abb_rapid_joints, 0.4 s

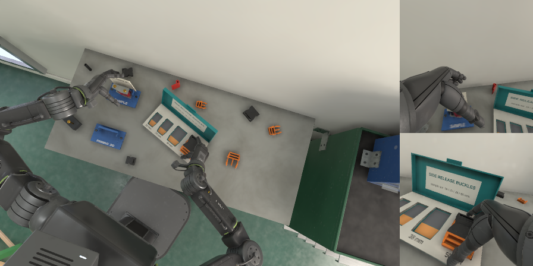R joints 38 39 -68 123 13 -66 95, 454 -23 872, 8 49 -87, 99 -11 3, 66, tips 12 -18 100, 13 82 106, 5 38 52, -8 36 47, -18 35 43. L joints 7 75 1 138 54 -68 92, 461 272 1062, 29 -51 -81, -86 -50 0, 81, tips 13 10 103, 18 -89 104, 3 -90 105, -11 -90 102, -24 -88 86. Torso joints 733. Base. Camera 370 -91 1911, 14 7 -99, 56 -83 2
T_ROB_R: MoveAbsJ [37.6,39.0,-68.3,122.9,13.0,-65.9,94.9], vmax, fine, tool0;
T_ROB_R: g_MoveTo 65.6;
T_ROB_R: Set_thumb [11.7,-18.3,100.1];
T_ROB_R: Set_index [12.6,82.0,106.0];
T_ROB_R: Set_middle [5.1,37.8,52.3];
T_ROB_R: Set_ring [-8.5,35.7,46.9];
T_ROB_R: Set_little [-17.6,35.1,42.6];
T_ROB_L: MoveAbsJ [6.5,75.4,1.4,137.6,54.0,-67.6,92.3], vmax, fine, tool0;
T_ROB_L: g_MoveTo 80.6;
T_ROB_L: Set_thumb [12.6,10.3,103.3];
T_ROB_L: Set_index [17.7,-89.0,104.3];
T_ROB_L: Set_middle [3.3,-89.5,105.3];
T_ROB_L: Set_ring [-10.5,-90.1,102.1];
T_ROB_L: Set_little [-23.6,-87.9,85.7];
Set_torso [732.9];
Set_base [0.0,0.0,0.0];

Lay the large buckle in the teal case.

T_ROB_R: MoveAbsJ [46.7,39.8,-68.3,124.1,26.4,-69.3,83.4], vmax, fine, tool0;
T_ROB_R: g_MoveTo 54.3;
T_ROB_R: Set_thumb [12.6,-5.0,104.5];
T_ROB_R: Set_index [12.6,86.0,105.0];
T_ROB_R: Set_middle [5.2,36.8,62.3];
T_ROB_R: Set_ring [-8.5,33.7,55.9];
T_ROB_R: Set_little [-17.6,33.1,49.6];
